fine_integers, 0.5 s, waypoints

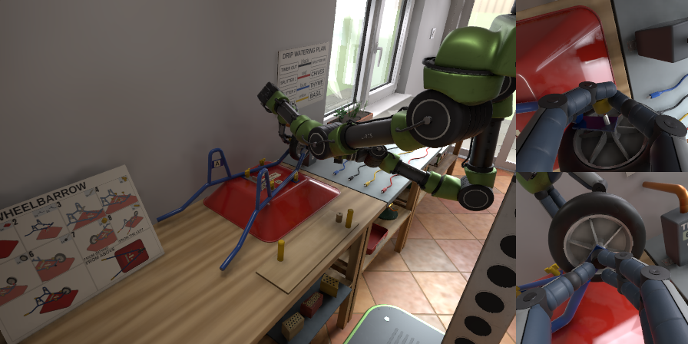R 575 -92 177, 98 -3 -21, -10 -94 -34, 4, tips 0 -16 143, 12 5 147, -12 6 148. L 698 -95 183, 2 -22 -98, -37 -91 20, 2, tips 0 14 144, 12 5 141, -12 -16 147. Base. Camera -59 967 730, 58 -66 -48, -75 -66 1
57502,-9181,17744,-22530,4388,-18395,405,0,-1594,14322,1152,455,14702,-1151,589,14759,69801,-9523,18341,28732,-5419,831,216,0,1409,14411,1151,539,14071,-1152,-1574,14692,0,0,0

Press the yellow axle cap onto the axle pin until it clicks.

57684,-9212,17677,-22546,4391,-18384,0,0,866,12917,1152,-1871,13323,-1151,-1952,13307,69671,-9561,18379,28574,-5547,365,0,0,-78,13772,1151,721,13943,-1152,712,13653,10,14,2
